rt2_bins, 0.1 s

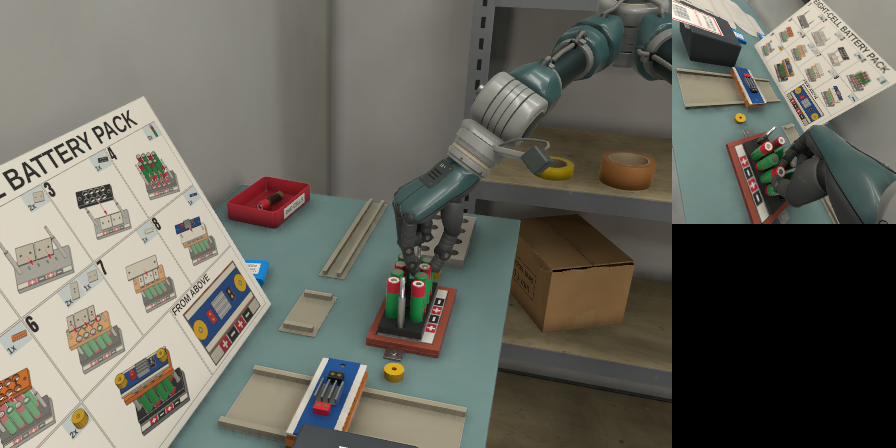R 438 -105 80, 2 -1 -100, 80 60 1, 5, tips 16 32 124, 16 59 125, 7 45 63, -10 43 56, -22 42 51. Base. Camera 289 666 517, 30 -85 -44, -94 -33 0

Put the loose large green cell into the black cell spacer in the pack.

0 128 128 128 128 128 130 255 127 123 130 127 133 130 128 128 128 128 128 128 128 128 128 128 128 128
